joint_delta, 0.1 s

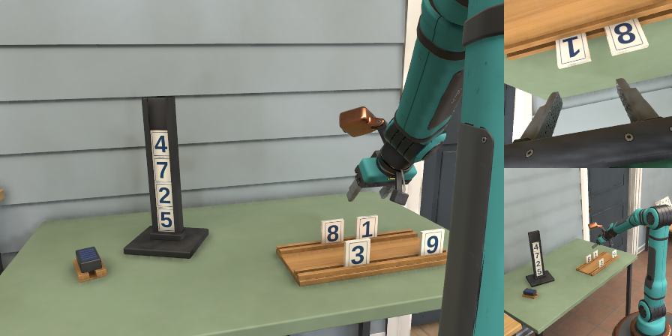R joints 25 -4 125 47 26 -64, 669 -198 141, 70 4 -72, -5 100 1, 73. Camera -139 213 413, 96 -17 -23, -18 -98 -2

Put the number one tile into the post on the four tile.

R523523523587489382500
